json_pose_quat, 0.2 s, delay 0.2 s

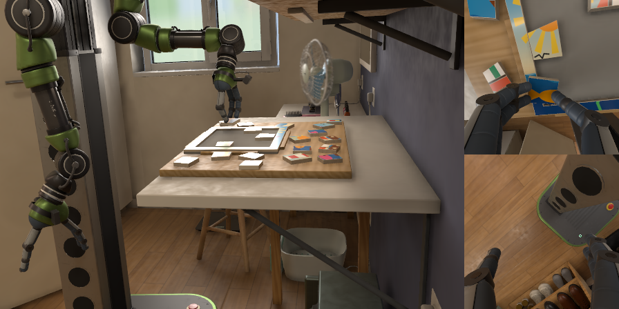R -105 -266 677, -8 11 -99, 67 74 3, 126, tips 0 -75 146, 12 74 147, -12 74 147. L 315 147 934, 5 10 -99, -42 -90 -11, 31, tips 0 24 145, 12 -24 147, -12 -24 147. Base. Camera 422 -1253 1166, -7 97 -25, 100 6 -5
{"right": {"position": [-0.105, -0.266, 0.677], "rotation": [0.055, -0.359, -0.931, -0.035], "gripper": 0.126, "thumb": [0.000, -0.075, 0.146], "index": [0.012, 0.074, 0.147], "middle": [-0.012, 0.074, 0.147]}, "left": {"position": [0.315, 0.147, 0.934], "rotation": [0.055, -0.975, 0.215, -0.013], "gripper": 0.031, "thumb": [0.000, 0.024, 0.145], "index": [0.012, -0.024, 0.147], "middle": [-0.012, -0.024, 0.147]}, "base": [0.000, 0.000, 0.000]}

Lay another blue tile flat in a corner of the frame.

{"right": {"rotation": [0.054, -0.359, -0.931, -0.036]}, "left": {"position": [0.291, 0.135, 0.926], "rotation": [0.008, -0.997, 0.073, -0.001], "gripper": 0.016, "thumb": [0.000, 0.010, 0.140], "index": [0.012, -0.013, 0.144], "middle": [-0.012, -0.012, 0.143]}}
